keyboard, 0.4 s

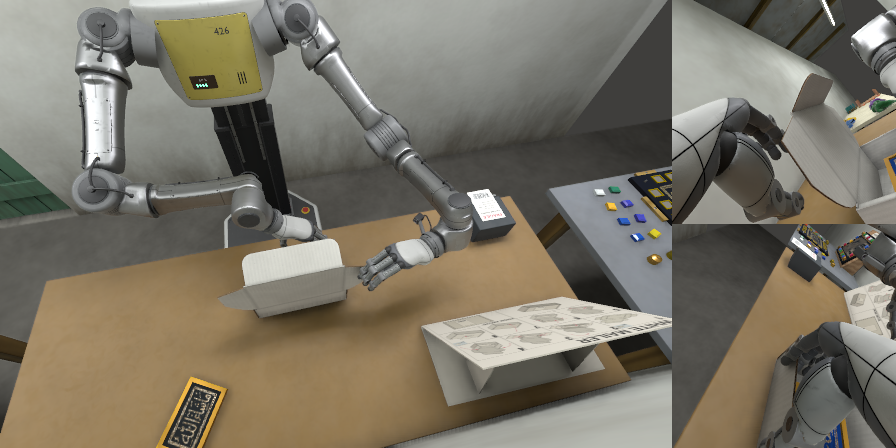R -99 812 467, 0 100 0, 100 0 5, 87, tips 10 -1 134, 25 103 135, 6 103 135, -11 104 131. L 86 707 314, -66 64 -39, 55 77 32, 48, tips 13 -19 134, 25 -83 136, 7 -83 135, -11 -83 131. Base. Camera 877, 0 83 55, 100 0 0

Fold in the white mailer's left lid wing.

L> d13 f14 w35
